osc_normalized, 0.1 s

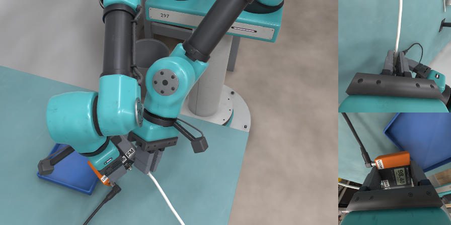R 817 -100 76, -14 9 -99, -58 -81 1, 70. L 809 -14 92, 60 -12 -80, 66 -49 57, 12. Camera 1120 124 716, -58 -16 -80, -27 96 0

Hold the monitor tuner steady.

[0.000, 0.000, 0.000, 0.000, 0.000, 0.000, -0.27, 0.001, -0.004, 0.001, 0.000, 0.000, 0.000, 1.00]
